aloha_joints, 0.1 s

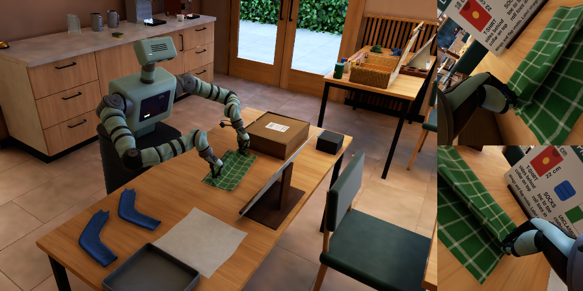R joints 75 37 -58 102 73 -94 82, 551 -21 46, -10 -3 -99, 93 36 -10, 0, tips 15 34 105, 18 45 105, 3 40 106. L joints 39 63 -26 125 74 -100 86, 499 254 46, -9 -2 -100, -100 -2 9, 0, tips 10 -34 104, 19 -41 105, 7 -45 105. Torso joints 144. Base. Camera 1395 -1038 968, -55 67 -50, 77 64 2
[0.678, 1.098, -0.458, 2.175, 1.288, -1.743, 1.503, 0.00, 0.010, -0.034, 0.104, 0.019, -0.041, 0.105, 0.007, -0.045, 0.105, 1.304, 0.645, -1.018, 1.772, 1.266, -1.636, 1.431, 0.00, 0.015, 0.034, 0.105, 0.018, 0.045, 0.105, 0.003, 0.040, 0.106, 0.144, 0.000, 0.000, 0.000]

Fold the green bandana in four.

[0.756, 1.108, -0.482, 2.085, 1.497, -1.798, 1.492, 0.00, 0.018, -0.067, 0.084, 0.015, -0.018, 0.092, 0.004, -0.034, 0.099, 1.356, 0.622, -1.019, 1.669, 1.459, -1.697, 1.394, 0.00, 0.018, 0.070, 0.083, 0.015, 0.023, 0.092, 0.005, 0.026, 0.098, 0.144, 0.000, 0.000, 0.000]
